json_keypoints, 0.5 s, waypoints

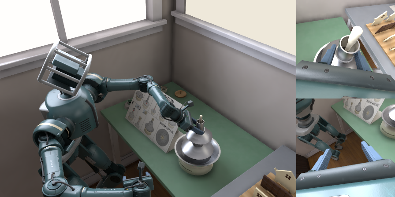R 453 -267 245, -35 75 -56, 90 43 1, 85. L 685 81 258, 76 21 -61, 27 -96 0, 52. Base. Camera 704 -929 1167, -22 78 -59, 97 25 -3
{"right": {"points": [495.3, -357.2, 312.5, 405.9, -290.3, 244.0, 500.5, -244.7, 245.6]}, "left": {"points": [593.8, 55.2, 331.6, 694.8, 46.1, 258.1, 675.5, 115.2, 258.0]}, "base": [0.0, 0.0, 0.000]}

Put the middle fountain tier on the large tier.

{"right": {"points": [495.6, -357.2, 312.4, 406.0, -290.4, 244.0, 500.6, -244.7, 245.4]}, "left": {"points": [592.3, 55.6, 312.5, 692.0, 51.4, 239.1, 675.4, 110.9, 239.0]}}
